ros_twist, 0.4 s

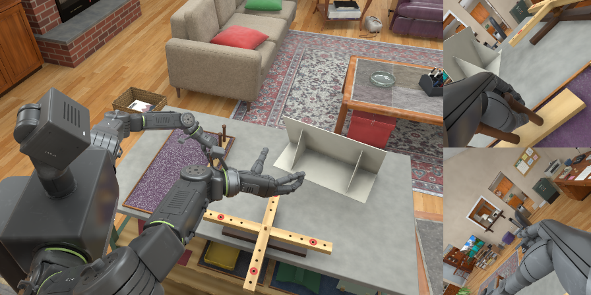R 560 22 602, 68 73 -1, 72 -68 -15, 81, tips 13 -10 103, 18 89 104, 3 90 105, -11 90 102, -24 88 86. L 386 583 80, 12 -5 -99, -93 35 -13, 8, tips 12 -27 105, 18 -50 106, 3 -46 105, -10 -42 102, -24 -44 92. Base. Camera 416 -528 1165, 1 73 -68, 100 -2 -1

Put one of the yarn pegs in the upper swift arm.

right_twist: {linear: {x: 0.000, y: 0.000, z: 0.000}, angular: {x: 0.00, y: 0.00, z: 0.00}}
right_gripper: {position: 0.081}
right_thumb: {thumb_x: 0.000, thumb_y: 0.000, thumb_z: 0.000}
right_index: {index_x: 0.000, index_y: 0.000, index_z: 0.000}
right_middle: {middle_x: 0.000, middle_y: 0.000, middle_z: 0.000}
right_ring: {ring_x: 0.000, ring_y: 0.000, ring_z: 0.000}
right_little: {little_x: 0.000, little_y: 0.000, little_z: 0.000}
left_twist: {linear: {x: 0.000, y: -0.002, z: 0.036}, angular: {x: 0.00, y: -0.01, z: 0.00}}
left_gripper: {position: 0.000}
left_thumb: {thumb_x: 0.000, thumb_y: 0.000, thumb_z: 0.000}
left_index: {index_x: 0.000, index_y: 0.000, index_z: 0.000}
left_middle: {middle_x: 0.000, middle_y: 0.000, middle_z: 0.000}
left_ring: {ring_x: 0.000, ring_y: 0.000, ring_z: 0.000}
left_little: {little_x: 0.000, little_y: 0.000, little_z: 0.000}
cmd_vel: {linear: {x: 0.000, y: 0.000}, angular: {z: 0.000}}
